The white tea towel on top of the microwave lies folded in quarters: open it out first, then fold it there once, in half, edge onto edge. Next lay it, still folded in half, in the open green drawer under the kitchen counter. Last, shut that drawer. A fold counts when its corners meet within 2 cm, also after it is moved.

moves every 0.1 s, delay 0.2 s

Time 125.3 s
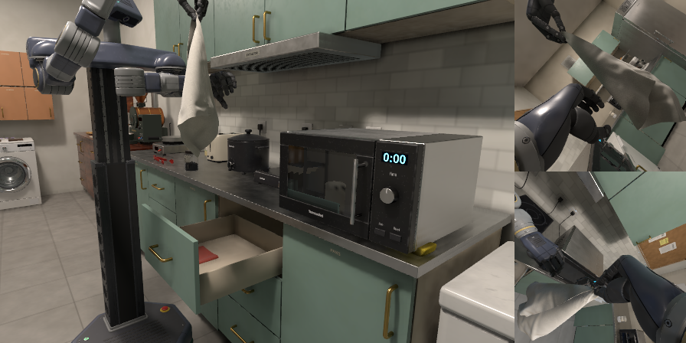C511 R458440493532593482587479545000t513542625i520551626m504551627r487547621l473549609e378459486 L473494517539566436501570572036t515479624i521427625m504428625r488427621l472425609e395481528

L502498511491489507500
L504498515489486508500e487484502
L505498516489484509500e486482505
L507498517488483510500e484481505
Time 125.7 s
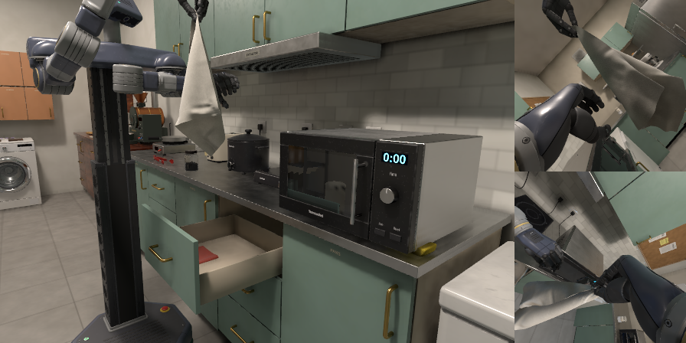C511 R458440493532593482587479545000t513542625i520551626m504551627r487547621l473549609e378459486 L475494521543562435487576564036t515479624i521427625m504428625r488427621l472425609e393478529

L508498517487481510500e482479509
L510498516486480511500e477478510
L511499514481483512500e486495507
L513501513474489512500e508504497
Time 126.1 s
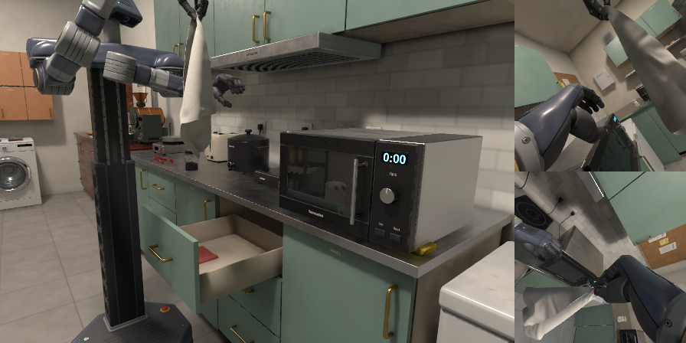C511 R458440493532593482587479545000t513542625i520551626m504551627r487547621l473549609e378459486 L480493529553556436457582537036t515479624i521427625m504428625r488427621l472425609e384467532

L515502510469493512500e523498492
L517502508467494512500e527493493
L516502506469494512500e522490496
L515502505472494511500e519488498
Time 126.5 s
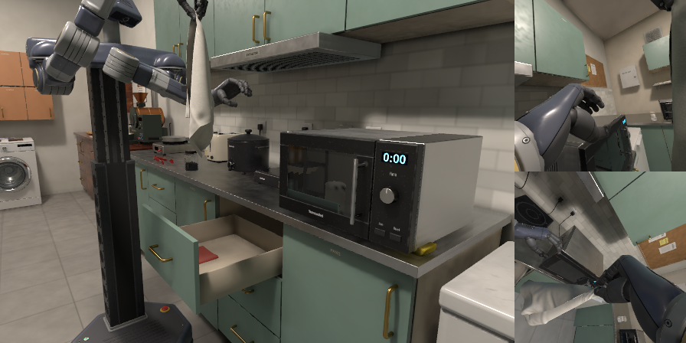C511 R458440493532593482587479545000t513542625i520551626m504551627r487547621l473549609e378459486 L485493532553538424440580498036t515478624i521427625m504428625r488427621l472425609e388467531

L512502504474495509500e517488498
L510501502478496508500e506496499
L507501501485497506500e497504500
L503500501493498502500e497505500
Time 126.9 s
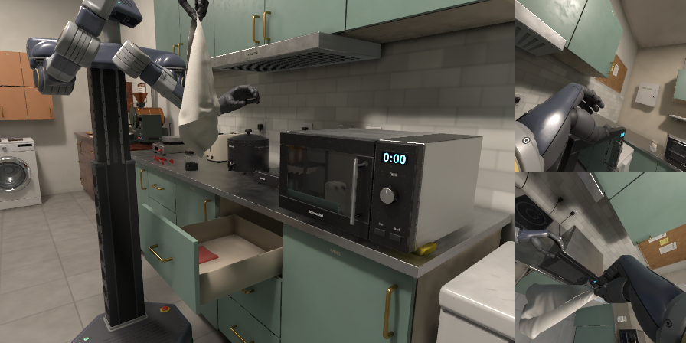C511 R458440493532593482587479545000t513542625i520551626m504551627r487547621l473549609e378459486 L493493534556510418430559459036t515478624i521427625m504428625r488427621l472425609e397463529

L500499501
hold
hold
hold
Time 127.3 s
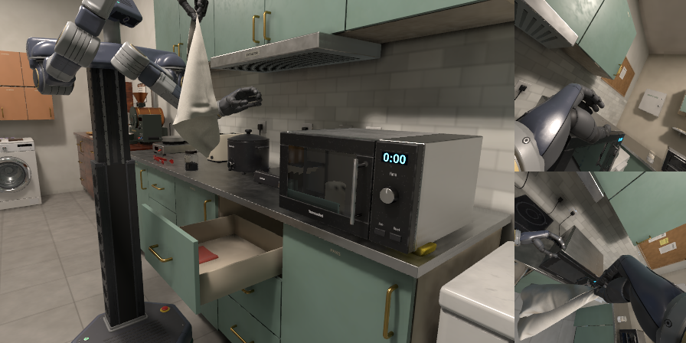C511 R458440493532593482587479545000t513542625i520551626m504551627r487547621l473549609e378459486 L494493534557506418430555455036t515478624i521427625m504428625r488427621l472425609e396464529

hold
hold
hold
hold
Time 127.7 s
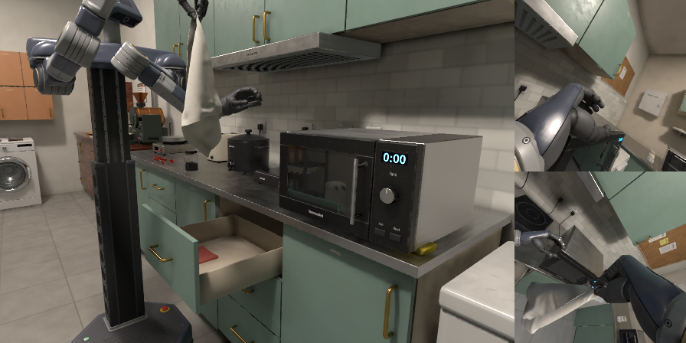C511 R458440493532593482587479545000t513542625i520551626m504551627r487547621l473549609e378459486 L494493534557506418430555455036t515478624i521427625m504428625r488427621l472425609e396464529

Le494509500
L499500501e479526501
Le469543505
Le466548509
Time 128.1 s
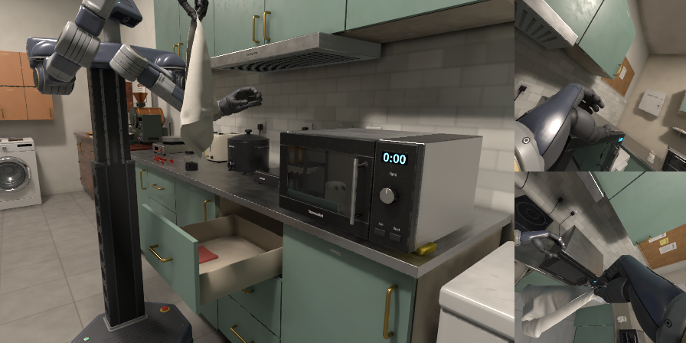C511 R458440493532593482587479545000t513542625i520551626m504551627r487547621l473549609e378459486 L494493534557506418430555455036t515478624i521427625m504428625r488427621l472425609e395465529

Le471550514
Le475550518
L500500501500500501500e479550521
Le483550525
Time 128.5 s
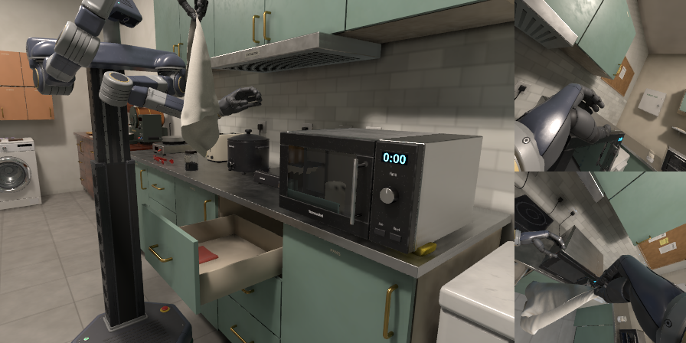C511 R458439493532593482587479545000t513542625i520551626m504551627r487547621l473549609e378459486 L494493534557506418430555455036t515478624i521427625m504428625r488427621l472425609e381486533

Le487550529
Le492547531
Le496544532
Le500541534
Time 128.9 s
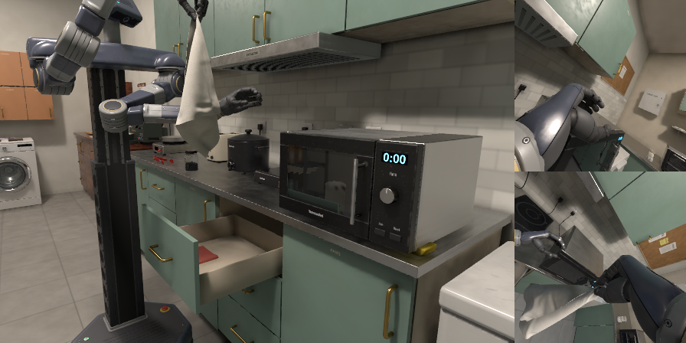C511 R458440493532593482587479545000t513542625i520551626m504551627r487547621l473549609e378459486 L494493534557506418429554455036t515478624i521427625m504428625r488427621l472425609e373508544

Le503537533
Le506532531
Le507527528
Le508522525
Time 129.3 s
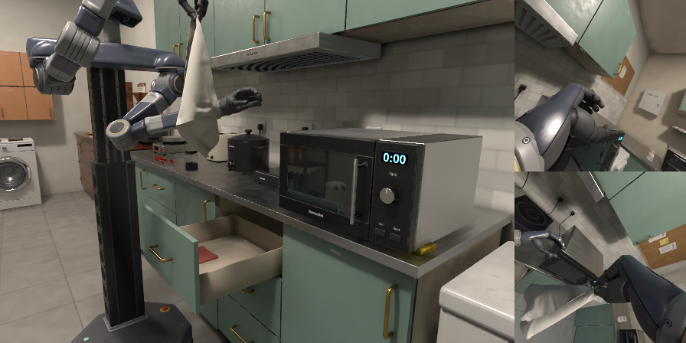C511 R458440493532593482587479545000t513542625i520551626m504551627r487547621l473549609e378459486 L494493534557506418429554455036t515478624i521427625m504428625r488427621l472425609e373527559

Le508518521
Le508514518
Le507512515
Le507510513
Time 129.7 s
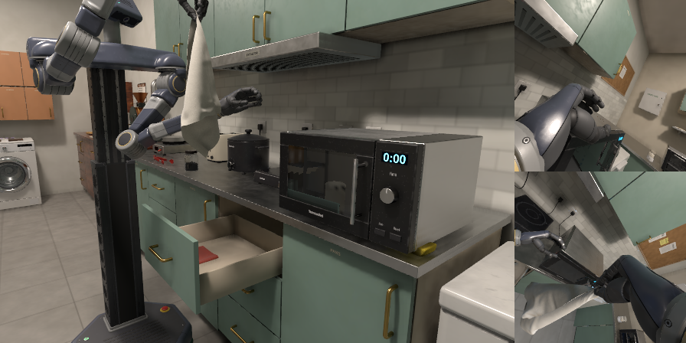C511 R458440493532593482587479545000t513542625i520551626m504551627r487547621l473549609e378459486 L494493534557506418429554455036t515478624i521427625m504428625r488427621l472425609e376537571

L498500501e506509512
Le506507511
hold
L499499501
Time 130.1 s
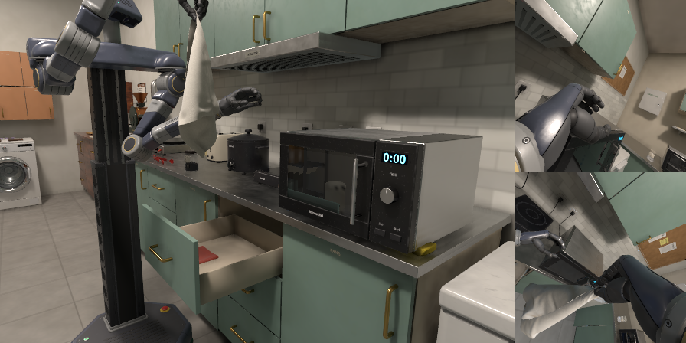C511 R458440493532593482587479545000t513542625i520551626m504551627r487547621l473549609e378459486 L494493534557506418429554455036t515478624i521427625m504428625r488427621l472425609e379541578

hold
hold
Le502502503
hold
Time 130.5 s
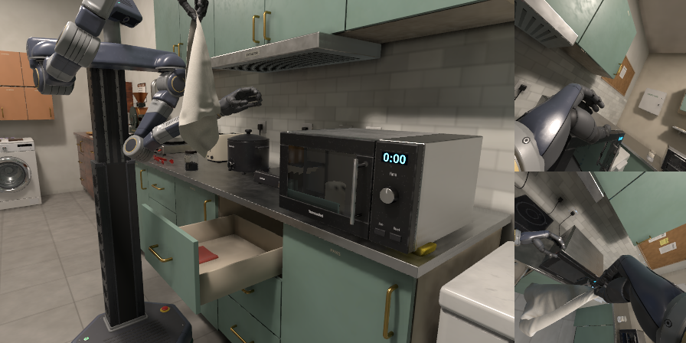C511 R458440493532593482587479545000t513542625i520551626m504551627r487547621l473549609e378459486 L494493534557506418429554455036t515478624i521427625m504428625r488427621l472425609e380542579

hold
hold
hold
hold
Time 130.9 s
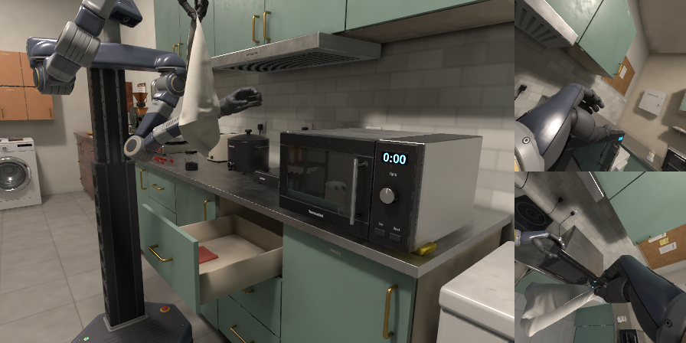C511 R458440493532593482587479545000t513542625i520551626m504551627r487547621l473549609e378459486 L494493534557506418429554455036t515478624i521427625m504428625r488427621l472425609e380543580

hold
hold
hold
hold
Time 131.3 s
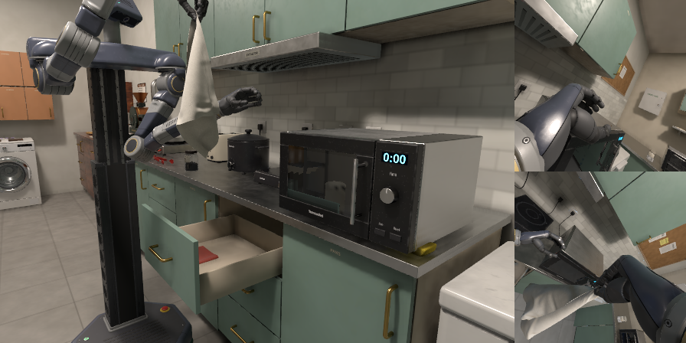C511 R458440493532593482587479545000t513542625i520551626m504551627r487547621l473549609e378459486 L494493534557506418429554455036t515478624i521427625m504428625r488427621l472425609e380543580

hold
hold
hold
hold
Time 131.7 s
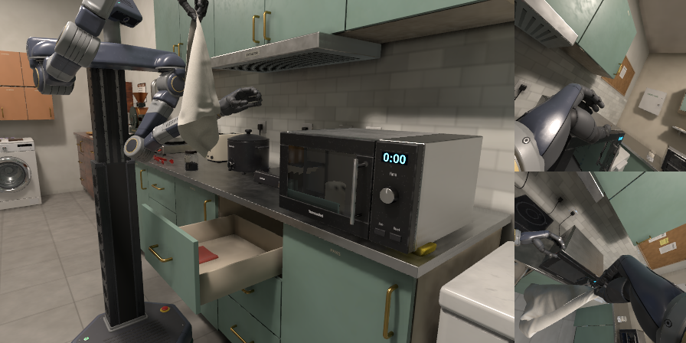C511 R458440493532593482587479545000t513542625i520551626m504551627r487547621l473549609e378459486 L494493534557506418429554455036t515478624i521427625m504428625r488427621l472425609e380543580

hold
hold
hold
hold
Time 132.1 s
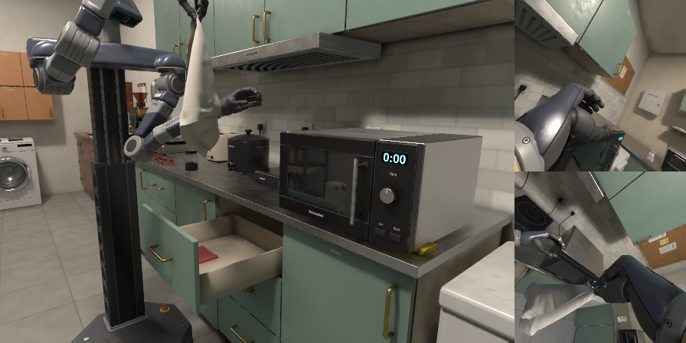C511 R458440493532593482587479545000t513542625i520551626m504551627r487547621l473549609e378459486 L494493534557506418429554455036t515478624i521427625m504428625r488427621l472425609e380543580

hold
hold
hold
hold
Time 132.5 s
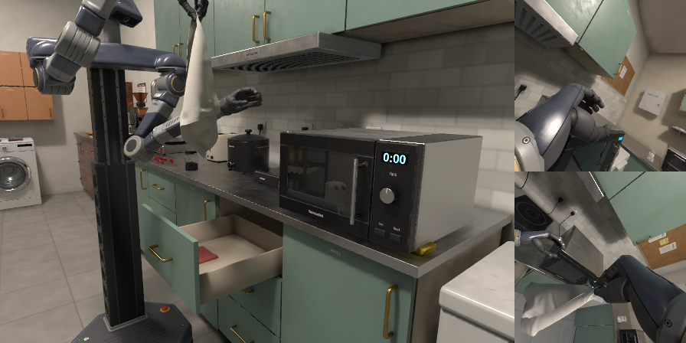C511 R458440493532593482587479545000t513542625i520551626m504551627r487547621l473549609e378459486 L494493534557506418429554455036t515478624i521427625m504428625r488427621l472425609e380543580

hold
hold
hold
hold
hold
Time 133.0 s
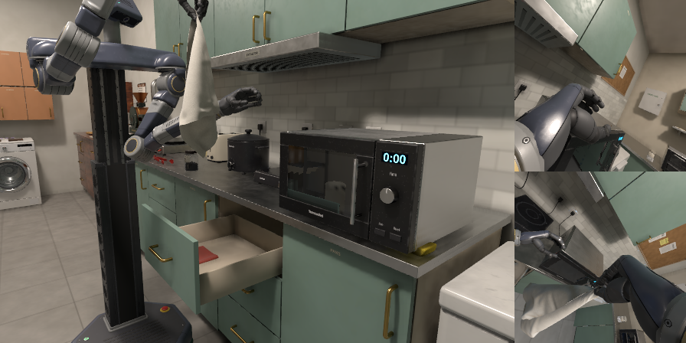C511 R458440493532593482587479545000t513542625i520551626m504551627r487547621l473549609e378459486 L494493534557506418429554455036t515478624i521427625m504428625r488427621l472425609e380543580

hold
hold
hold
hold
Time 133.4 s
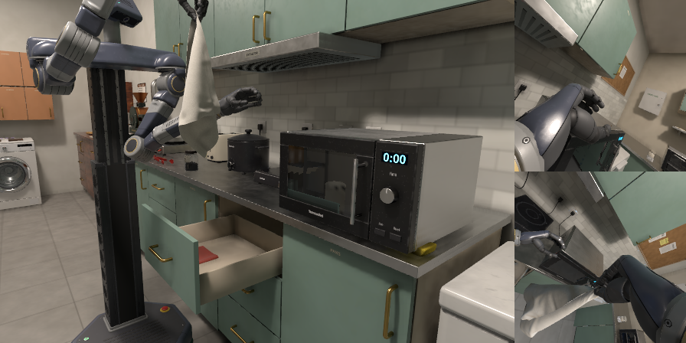C511 R458440493532593482587479545000t513542625i520551626m504551627r487547621l473549609e378459486 L494493534557506418429554455036t515478624i521427625m504428625r488427621l472425609e380543580

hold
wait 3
Le498498494
Le496495490
Le495493489
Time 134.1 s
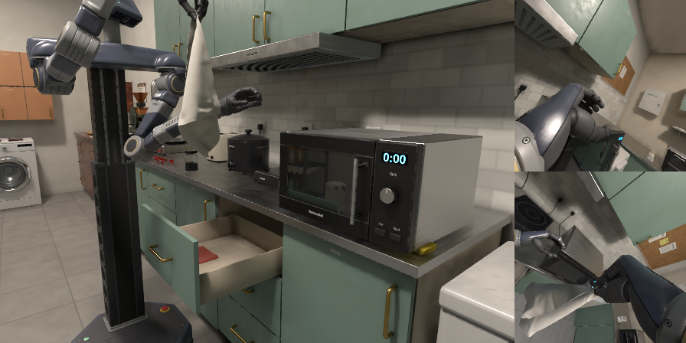C511 R458440493532593482587479545000t513542625i520551626m504551627r487547621l473549609e378459486 L494493534557506418429554455036t515478624i521427625m504428625r488427621l472425609e380542579

Le495493488
Le495492487
Le495491486
Le494489485
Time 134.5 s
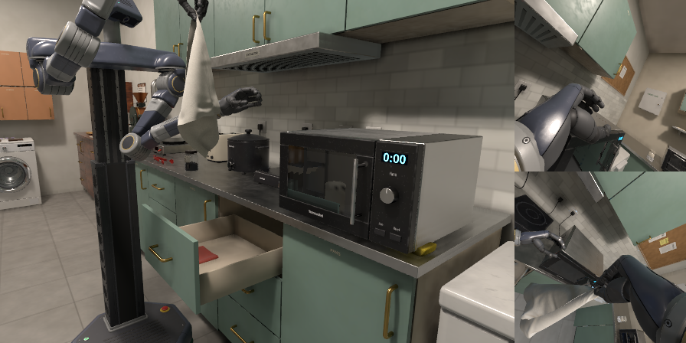C511 R458440493532593482587479545000t513542625i520551626m504551627r487547621l473549609e378459486 L494493534557506418429554455036t515478624i521427625m504428625r488427621l472425609e378540575

Le494488483
Le494486481
Le494482479
Le494479476
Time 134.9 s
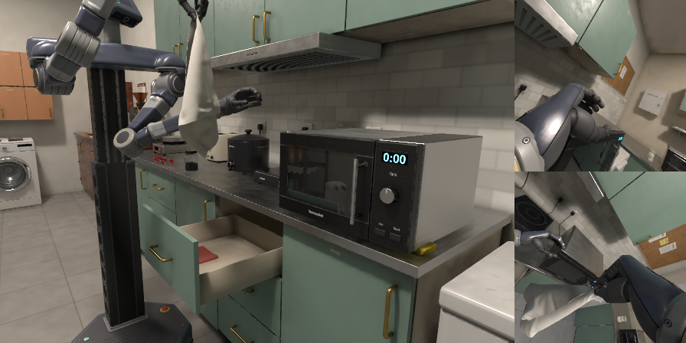C511 R458440493532593482587479545000t513542625i520551626m504551627r487547621l473549609e378459486 L494493534557506418429554455036t515478624i521427625m504428625r488427621l472425609e375535569

Le495476474
Le497472472
Le499468471
Re504502503 Le501475478
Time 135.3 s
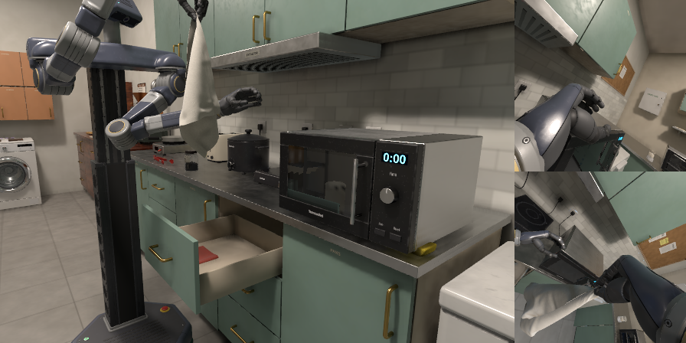C511 R458440493532593482587479545000t513542625i520551626m504551627r487547621l473549609e378459486 L494493534557506418429554455036t515478624i521427625m504428625r488427621l472425609e373526559

Re511507509
Re516510514
Re517508516
Re516506517
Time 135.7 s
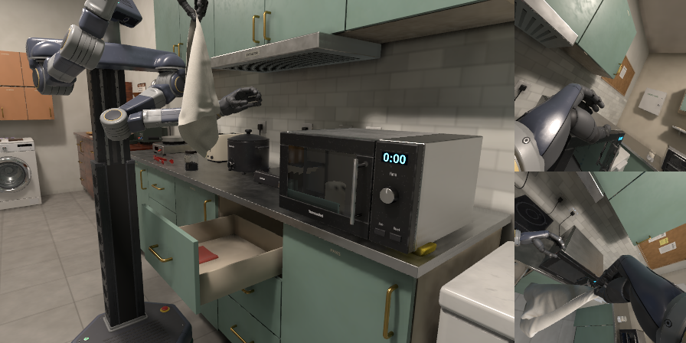C511 R458440493532593482587479545000t513542625i520551626m504551627r487547621l473549609e380461488 L494493534557506418429554455036t515478624i521427625m504428625r488427621l472425609e372516550

Re516505519
R499500501500501500500e514505518
R499500500501504500500 L495501501498501500500
R499500500502507499500 L491505501497501500500
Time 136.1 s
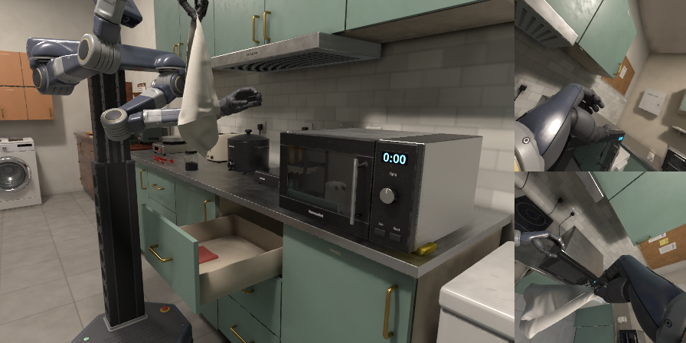C511 R458440493532593482587479545000t513542625i520551626m504551627r487547621l473549609e387464496 L494493534557506418429554455036t515478624i521427625m504428625r488427621l472425609e372516550

R498500499502510499500 L488507501496501501500
R498500499503511499500 L486507501494502501500e487499510
R499500499503512499500 L485508501494502501500e487498511
R499500499503513498500 L485509500494503502500
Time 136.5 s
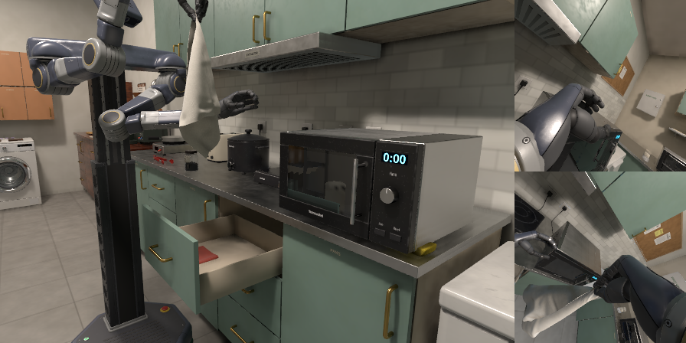C511 R458440493530593481591477533000t513542625i520551626m504551627r487547621l473549609e389466498 L490495534556503417428551453036t515478624i521427625m504428625r488427621l472425609e369517554

R499500499504514498500 L484509500493503502500
R500500498505515498500 L483510500493503502500
R499501498505515498500 L483510500493503502500
R499501499504516498500t504523491 L482510499492503501500
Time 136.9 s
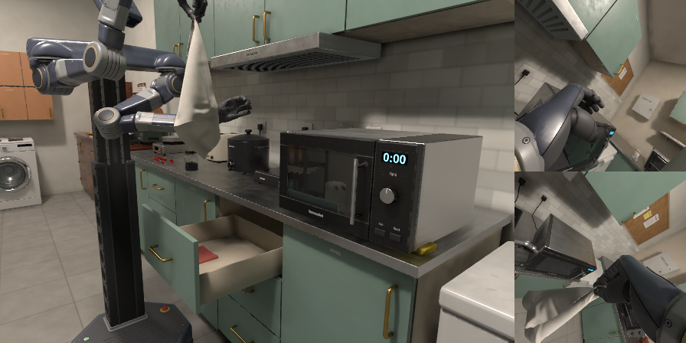C511 R458440492529594481596473512000t513542625i520551626m504551627r487547621l473549609e390469498 L483499534552495415425544451036t515478624i521427625m504428625r488427621l472425609e362516559

R499501499504516498500 L481511499492503501500
R499500498505517498500 L482511499492503502500
R500500498505517498500 L482510498492503502500
R500501498505517498500 L482510497492503502500
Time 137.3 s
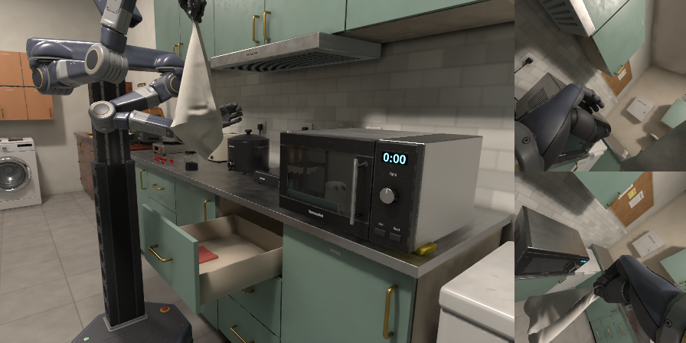C511 R458441490527594481594470487000t513542625i520551626m504551627r487547621l473549609e390470499 L475504533549486414422537450036t515478624i521427625m504428625r488427621l472425609e356510562

R499501498505518498500 L482510496492504502500
R499501498505518498500 L482510495491504502500
R499500498505517498500 L482510495491503502500
R499500498505517498500 L483509494492503502500
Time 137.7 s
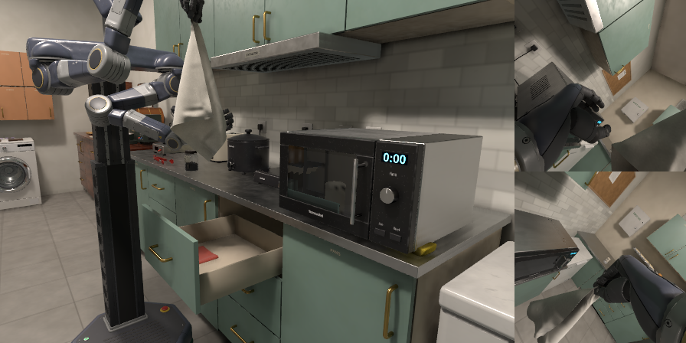C511 R458442489525595482586470459000t513542625i520551626m504551627r487547621l473549609e391471501 L467508531545477414418528450036t515478624i521427625m504428625r488427621l472425609e352504563

R499501498505518498500 L484508492492504502500
R500501498505518498500 L484508492492504502500
R500500498504517499500 L485508492492503502500e498500504
R499500498504516499500 L485507492492503501500
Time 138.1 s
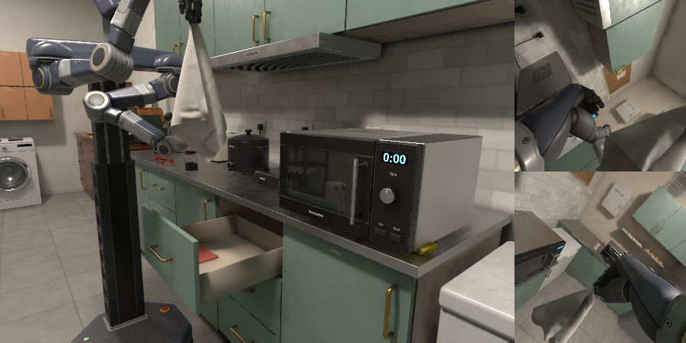C511 R458442487523596483571471435000t513542625i520551626m504551627r487547621l473549609e393469503 L460512528542467415415519451036t515478624i521427625m504428625r488427621l472425609e350501564

R499501499504515498500 L486506492492503501500
R499501499504515498500 L487506492493503502500
R499501498504515498500 L487506491493503502500
R499500498504514498500 L487506492493503501500
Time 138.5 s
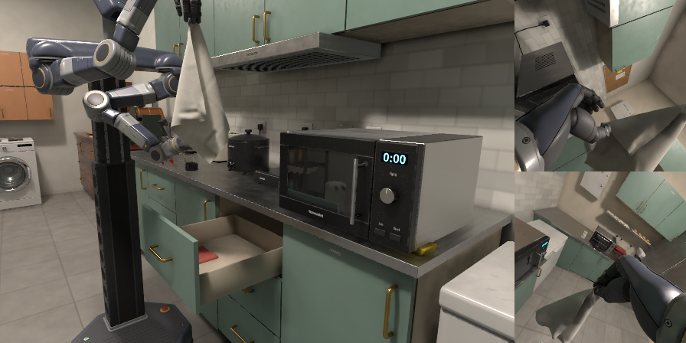C511 R458443486521596484549476416000t513542625i520551626m504551627r487547621l473549609e394466507 L453515524539457418412510453036t515478624i521427625m504428625r488427621l472425609e349500565

R499500499504512499500 L489505493494502501500
R499500500504511499500 L490504493495502501500
R499500499503511499500 L491503494495502501500
R499500499502510499500 L492504495495502501500
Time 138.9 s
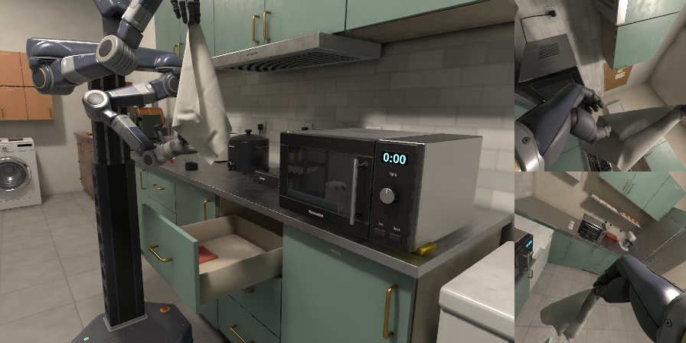C511 R458443485521597486533480408000t513542625i520551626m504551627r487547621l473549609e395463509 L449517520537451421411504455036t515478624i521427625m504428625r488427621l472425609e349500565

R499500500501506499500 L494502497
hold
hold
hold
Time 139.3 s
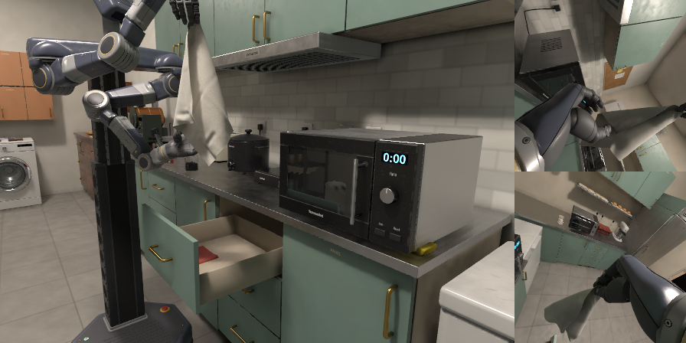C511 R458443484521597487522482404000t513542625i520551626m504551627r487547621l473549609e395460512 L446518518536447423410501457036t515478624i521427625m504428625r488427621l472425609e349500565

hold
hold
R500499502
hold
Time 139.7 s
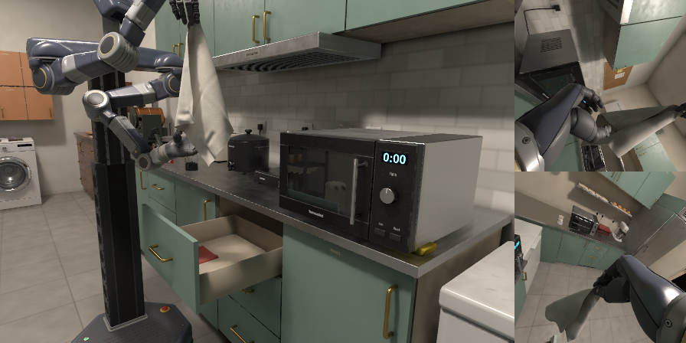C511 R458443484521597487522482404000t513542625i520551626m504551627r487547621l473549609e395460511 L446518518536447423410501457036t515478624i521427625m504428625r488427621l472425609e349500565

hold
hold
R499500501
hold
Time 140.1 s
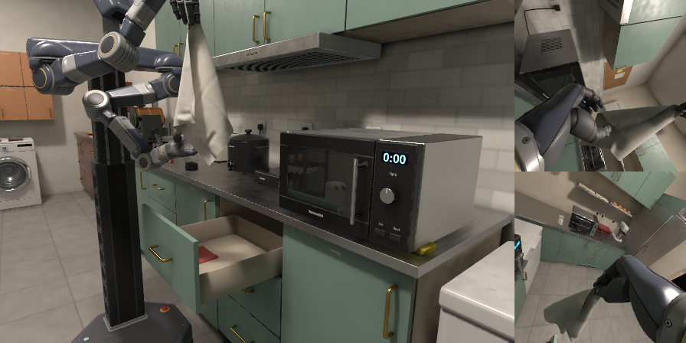C511 R459443485520597487522482404000t513542625i520551626m504551627r487547621l473549609e395460512 L446518518536447423410501457036t515478624i521427625m504428625r488427621l472425609e349500565

hold
R499499501501500500500
hold
hold
